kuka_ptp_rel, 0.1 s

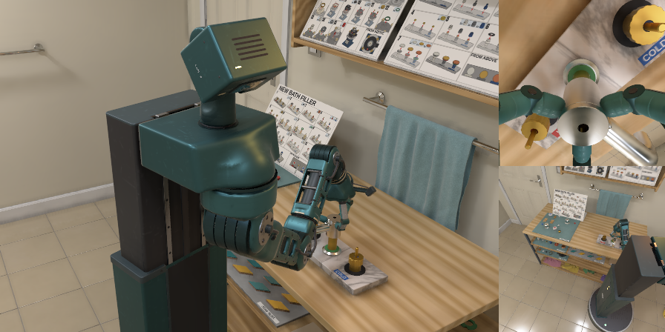R joints -107 45 88 -12 -94 -166, -59 532 116, 0 0 -100, -4 -100 0, 35, tips 0 -26 136, 23 13 136, -22 13 136. Torso joints 558. Base. Camera 642 -576 899, -62 66 -42, 73 69 1

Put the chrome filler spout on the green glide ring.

PTP_REL {A1 -0.03, A2 -0.06, A3 0.01, A4 -0.02, A5 0.05, A6 0.03}
GRIP(20.5)
